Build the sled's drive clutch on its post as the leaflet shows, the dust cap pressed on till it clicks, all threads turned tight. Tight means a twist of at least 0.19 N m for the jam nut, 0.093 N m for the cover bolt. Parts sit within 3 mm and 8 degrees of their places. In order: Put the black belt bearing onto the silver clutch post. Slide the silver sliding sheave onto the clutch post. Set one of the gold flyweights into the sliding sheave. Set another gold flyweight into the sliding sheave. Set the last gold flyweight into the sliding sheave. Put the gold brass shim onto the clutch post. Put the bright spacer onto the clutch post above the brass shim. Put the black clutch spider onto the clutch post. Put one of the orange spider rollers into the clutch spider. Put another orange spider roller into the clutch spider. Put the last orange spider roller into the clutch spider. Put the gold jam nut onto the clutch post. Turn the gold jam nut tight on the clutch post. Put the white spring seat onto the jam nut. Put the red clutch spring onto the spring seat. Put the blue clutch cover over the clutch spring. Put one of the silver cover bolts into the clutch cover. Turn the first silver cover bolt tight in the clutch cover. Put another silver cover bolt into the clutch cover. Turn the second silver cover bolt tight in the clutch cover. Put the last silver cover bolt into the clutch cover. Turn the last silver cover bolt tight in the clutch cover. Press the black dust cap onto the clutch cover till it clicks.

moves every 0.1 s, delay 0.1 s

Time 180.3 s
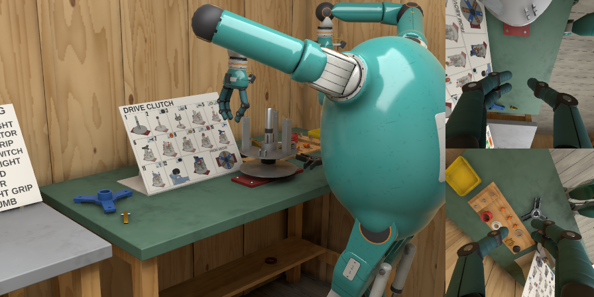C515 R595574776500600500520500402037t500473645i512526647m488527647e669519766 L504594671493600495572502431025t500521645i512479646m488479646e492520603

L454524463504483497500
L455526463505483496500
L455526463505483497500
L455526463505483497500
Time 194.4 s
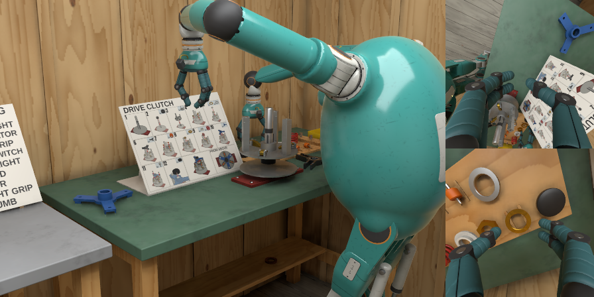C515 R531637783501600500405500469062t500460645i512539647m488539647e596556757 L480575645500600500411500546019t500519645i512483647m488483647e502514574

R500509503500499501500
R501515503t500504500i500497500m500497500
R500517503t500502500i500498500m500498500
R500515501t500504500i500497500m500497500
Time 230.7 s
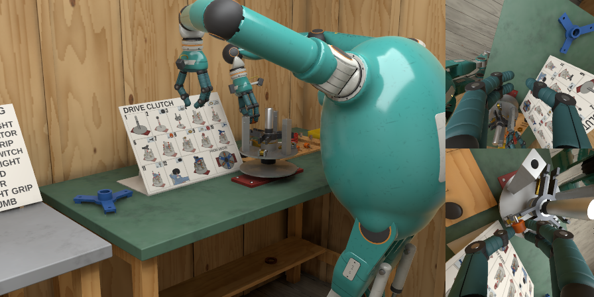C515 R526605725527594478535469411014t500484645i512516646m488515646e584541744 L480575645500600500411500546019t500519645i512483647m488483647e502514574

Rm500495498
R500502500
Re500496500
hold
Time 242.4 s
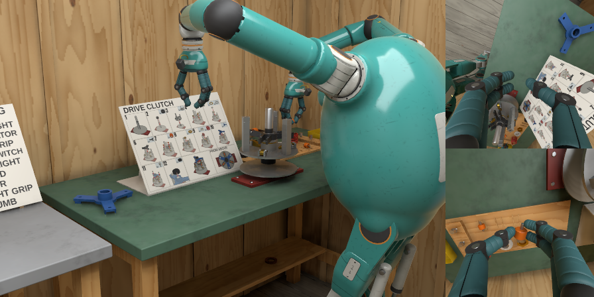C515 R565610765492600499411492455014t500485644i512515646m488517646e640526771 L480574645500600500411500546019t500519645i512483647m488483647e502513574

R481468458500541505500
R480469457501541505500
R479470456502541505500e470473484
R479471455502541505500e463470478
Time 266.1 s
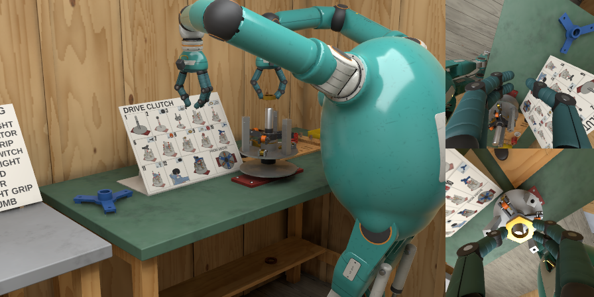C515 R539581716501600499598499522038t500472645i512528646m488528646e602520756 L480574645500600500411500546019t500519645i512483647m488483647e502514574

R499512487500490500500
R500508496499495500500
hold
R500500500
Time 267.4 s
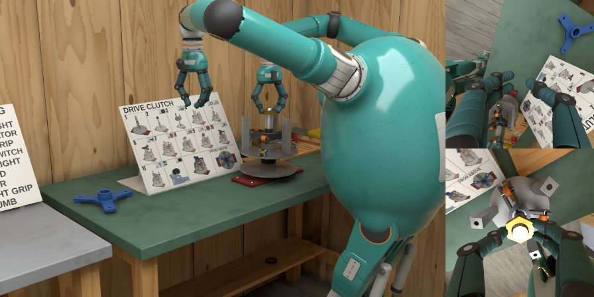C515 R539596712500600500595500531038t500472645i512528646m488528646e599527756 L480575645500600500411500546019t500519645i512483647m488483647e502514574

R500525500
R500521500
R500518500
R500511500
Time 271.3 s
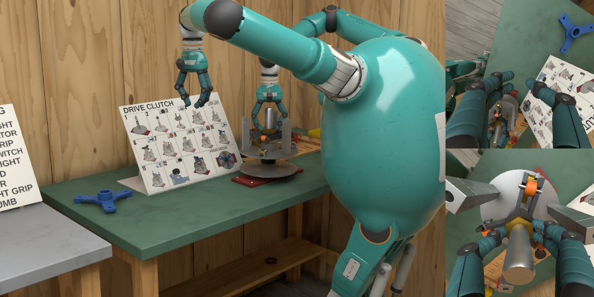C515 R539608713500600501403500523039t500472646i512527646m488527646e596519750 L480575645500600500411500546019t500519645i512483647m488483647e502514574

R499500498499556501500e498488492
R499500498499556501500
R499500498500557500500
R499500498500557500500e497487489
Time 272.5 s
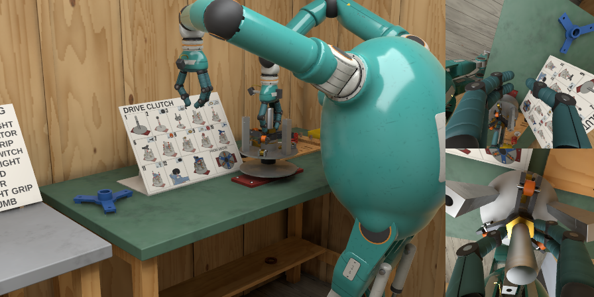C515 R539608712500600500557500582043t500471645i512531646m488531646e594508741 L480575645500600500411500546019t500519645i512483647m488483647e502514574

Rt500494500i500505500m500505500
Ri500502500m500502500
R500500500501499500500i500501500
R500500500500491500500
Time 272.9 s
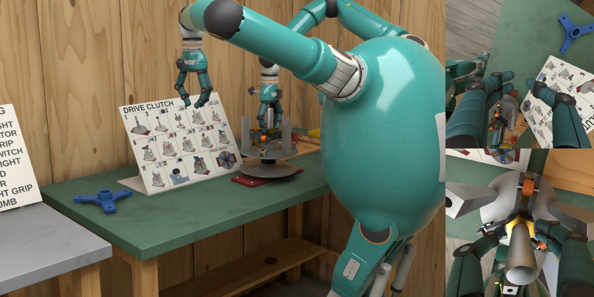C515 R539608712500600500557500582052t500465645i512534646m488535646e594508741 L480575645500600500411500546019t500519645i512483647m488483647e502514574

R500499500500481500500
R500499500500471500500
R500498500500462500500e502507508
R500498500499453500500
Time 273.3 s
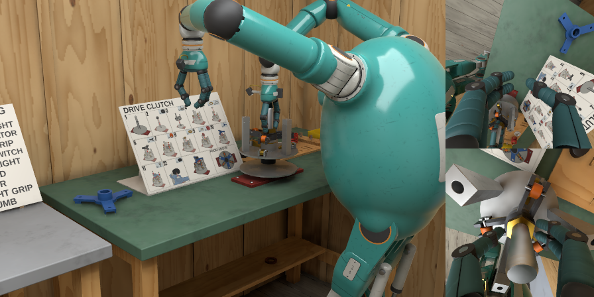C515 R539608712500600500526500596053t500465645i512534646m488534646e595511744 L480575645500600500411500546019t500519645i512483647m488483647e502514574

R500498500499447500500e503511510
R499498500500444500500
R500500500500444500500
R500502500500444499500e500512508
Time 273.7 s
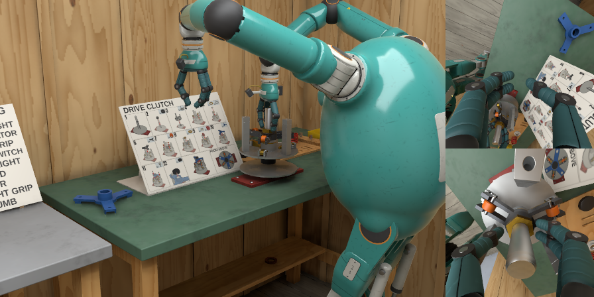C515 R539607712500600500449500586053t500465645i512534646m488534646e596516748 L480574645500600500411500546019t500519645i512483647m488483647e502514574

R499500500500444499500
R499499499500444500500
R500499499499444500500e502509506
R501500500499444499500
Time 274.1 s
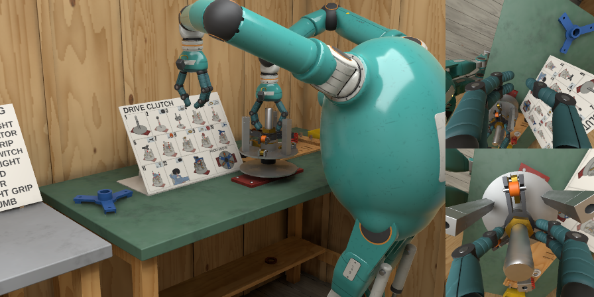C515 R539607712499600500402499518053t500465645i512534646m488534646e596521751 L480575645500600500411500546019t500519645i512483647m488483647e502514574

R500501500500444499500
R500501500500444500500e501508503
R500500499500444500500
R500499499500444500500
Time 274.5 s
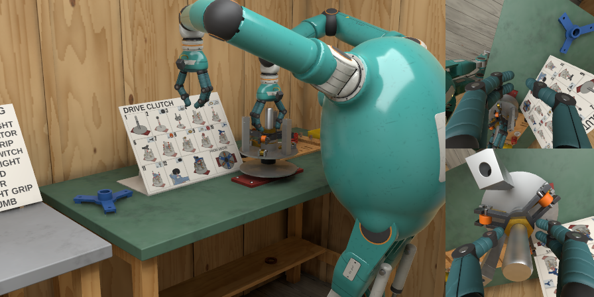C515 R539607712500600500422500438053t500465645i512534646m488534646e597524753 L480574645500600500411500546019t500519645i512483647m488483647e502513574

R501502499500444499500e500509504
R500500500500444499500
R500499500500443500500e501506503
R500500500499444500500
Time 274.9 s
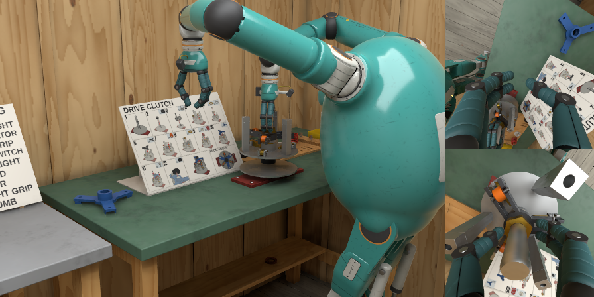C515 R539607712500600500495500400053t500464645i512534646m488534646e597528755 L480575645500600500411500546019t500519645i512483647m488483647e502514574

R500501500500444499500e500507503
R500501500500444500500
R500500500500444500500e501506502
R500500500500449500500
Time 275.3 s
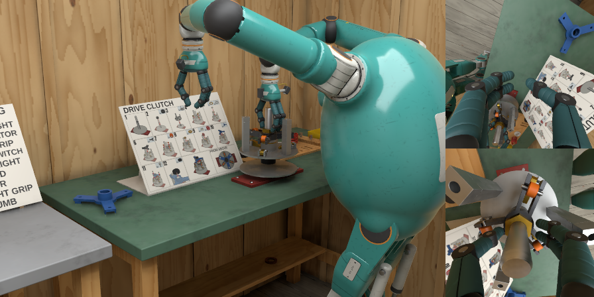C515 R539607712500600500572500431053t500464645i512534646m488534646e597532756 L480575645500600500411500546019t500519645i512483647m488483647e502514574

R500500500500455500500t500503500i500497500m500497500
R500502500500464499500t500505500i500495500m500495500e499504501
R500500500500474499500
R500500500500486500500t500505500i500495500m500495500
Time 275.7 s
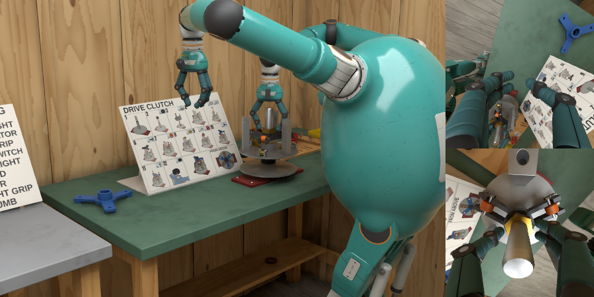C515 R539608712500600500599500486047t500467645i512532646m488532646e597533756 L480575645500600500411500546019t500519645i512483647m488483647e502514574

Rt500505500i500495500m500495500
Rt500501500i500500501m500499500
R500500500500500500500t500505499i500497500m500497500
R500500500500501500500t500510497i500493498m500493498
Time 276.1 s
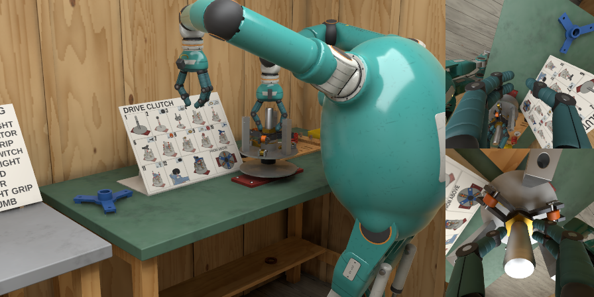C515 R539607712500600500600500494042t500470646i512529647m488529647e597534757 L480575645500600500411500546019t500519645i512483647m488483647e502514574

R500500500500509500500t500514496i500489497m500490498
R500500500500518500500
R500500500500529500500t500514496i500489497m500489497e500495498
R500500500500539500500
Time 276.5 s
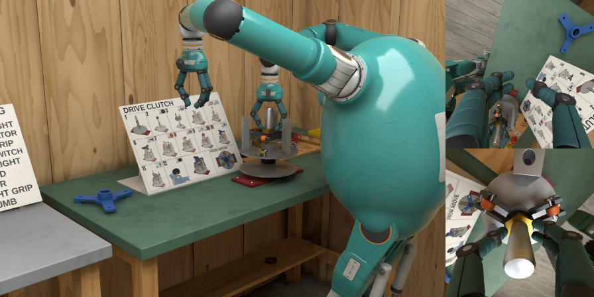C515 R539607712500600500595500468039t500471645i512527646m488527646e597533756 L480575645500600500411500546019t500519645i512483647m488483647e502514574

R500500500500547500500t500515496i500490498
R501502501500553500500m500493499e499494499
R502504501500556500500t500505500i500495500m500498501
R502504500500556499500t500506499m500498500
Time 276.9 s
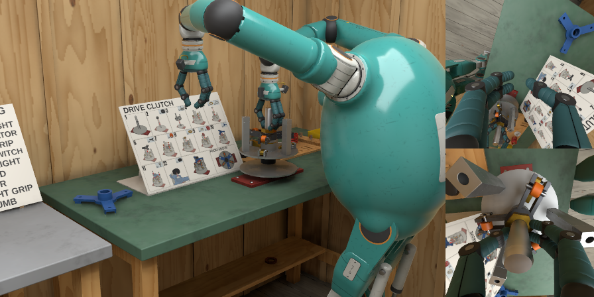C515 R539606712499600500545501411027t500478644i512523645m488520645e597530755 L480575645500600500411500546019t500519645i512483647m488483647e502514574

R502504500500556499500t500503500i500497500m500500501e499494497
R503505500500556500500t500502500i500499500m500502501e499493496
R503505499500556500500t500500501i500500501m500503501e500494497
R503505499499556499500t500499501i500501501m500503501e499495497
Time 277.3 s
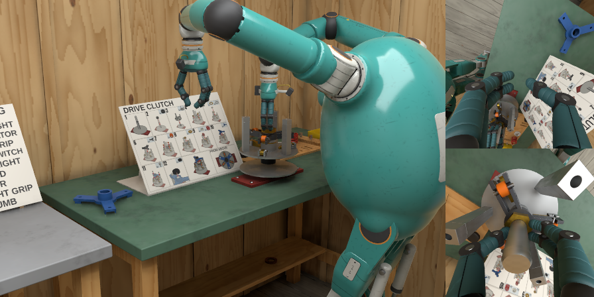C515 R539606712499600501463500407028t500477644i512523646m488521646e597526754 L480575645500600500411500546019t500519645i512483647m488483647e502514574

R503505498499556499500i500502501m500503501e498494497
R503505498500556500500t500498500e498494497
R502505498500556500500t500498501m500502500e499494497
R502505498499556500500t500497501i500501500e499493496
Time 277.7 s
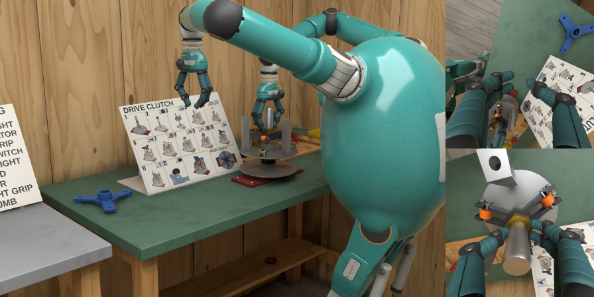C515 R539606713500600501406500466030t500476644i512525647m488523646e596523752 L480575645500600500411500546019t500519645i512483647m488483647e502514574

R502505498499556501500m500502500e499493496
R501505498500556501500e499493495
R501505498500556500500e498492494
R501505498500556501500t500498501e498491494
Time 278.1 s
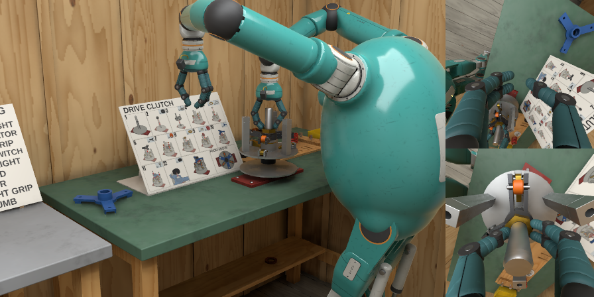C515 R539606713500600501413500549031t500477644i512525647m488525646e596518750 L480574645500600500411500546019t500519645i512483647m488483647e502514574

R500505499500557501500i500499500m500499500e498491494
R500505499500556501500t500499501m500498500e498490492
R500505499500556501500i500498499m500497500e497489491
R500505499500556500500e497489490
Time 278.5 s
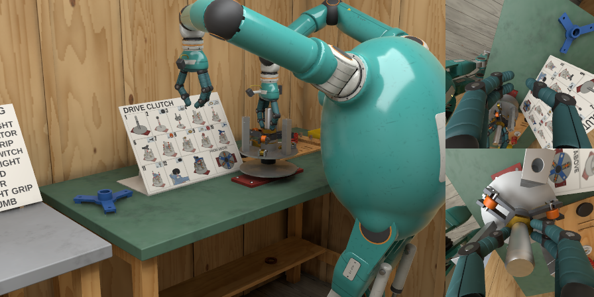C515 R539606712500600500479500598031t500478643i512525647m488526646e596513747 L480574645500600500411500546019t500519645i512483647m488483647e502514574

R500505499500551500500t500499501
R500505499501544500500m500498500
R500505499501535500500t500499500i500500501m500499500
R500505500501526500500t500499500i500501500m500501500
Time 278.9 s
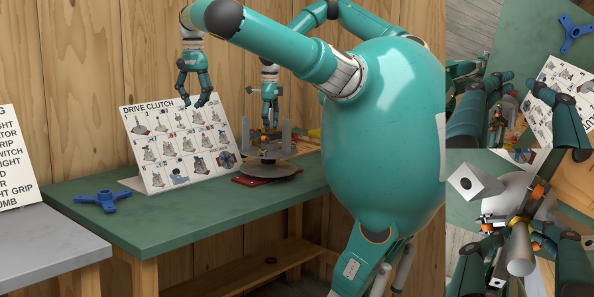C515 R539606712500600500545500589030t500478643i512525646m488526647e595509743 L480575645500600500411500546019t500519645i512483647m488483647e502514574

R500505500500515500500t500497500i500503500m500502500
Rt500496501i500504500m500504500
Rt500494501i500505500m500505500
Rt500487502i500508500m500508500
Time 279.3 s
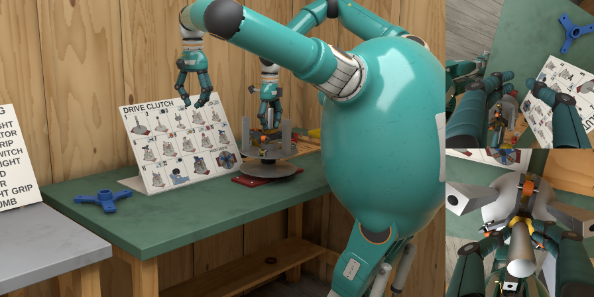C515 R539607712499600499557501582034t500478642i512528646m488529647e595509743 L480575645500600500411500546019t500519645i512483647m488483647e502514574

Rt500483503i500506500
Rt500481503m500503500
Rt500490502
R500500500501493500500t500500501
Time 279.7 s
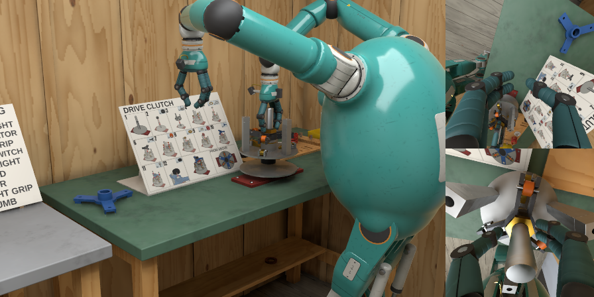C515 R539608712500600500557501582057t500460645i512534646m488535647e595509743 L480574645500600500411500546019t500519645i512483647m488483647e502514574

R501500500500484500500t500504500
R501500499500474499500e501504504
R500500500500464499500
R499499500499456500500
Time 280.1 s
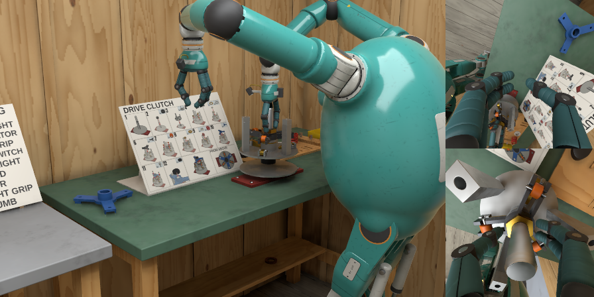C515 R539607712500600500522500598053t500464645i512534646m488535647e595511744 L480574645500600500411500546019t500519645i512483647m488483647e502514574

R500500500499450500500e502511510
R500501500500447500500
R500501500500446500500
R499499500500445500500e502510507
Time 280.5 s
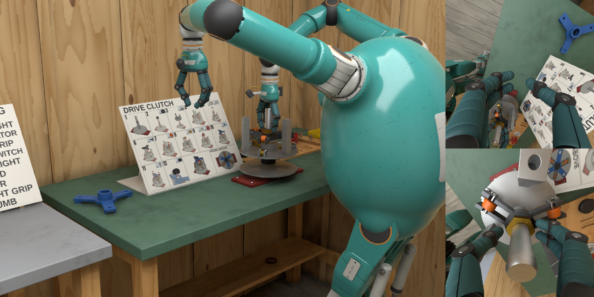C515 R539607712499600500446500584053t500464645i512534646m488535647e596516749 L480574645500600500411500546019t500519645i512483647m488483647e502514574

R500500500500445499500
R500500499500446499500
R500502500499446499500e501510505
R500501500499446500500
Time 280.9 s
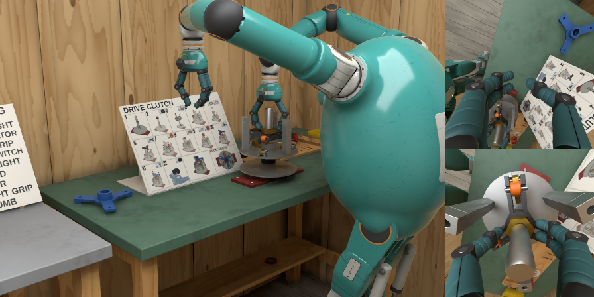C515 R539607712500600500402500517053t500464645i512534646m488535647e596521751 L480575645500600500411500546019t500519645i512483647m488483647e502514574

R500500499500445500500
R500501499500445499500e499509504
R499500499500446499500
R500500500500446500500
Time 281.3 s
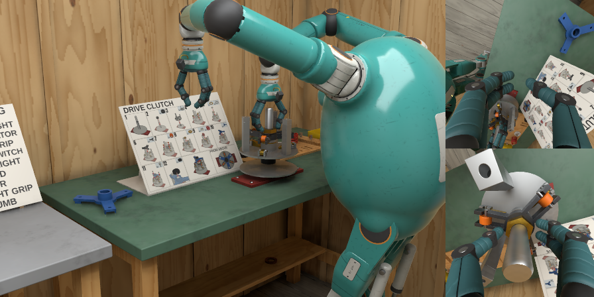C515 R539607712500600500421500439053t500464645i512534646m488535647e596525753 L480575645500600500411500546019t500519645i512483647m488483647e502514574

R501500500500446500500e502507504
R501500500500446500500
R500500500500445499500e500507502
R499501500499445499500
